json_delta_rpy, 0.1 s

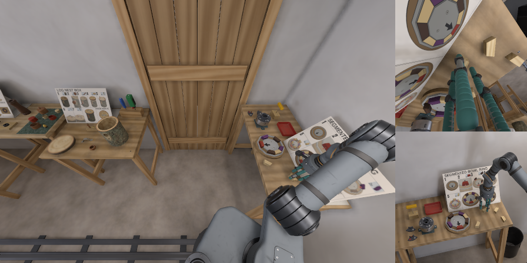R 572 -101 39, 4 5 -100, -91 -40 -6, 46. Base. Camera 3 212 821, 52 35 -78, 57 -82 0

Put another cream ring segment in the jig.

{"arm": {"position": {"x": 0.4, "y": 0.5, "z": -0.9}, "grip": 0.21}}
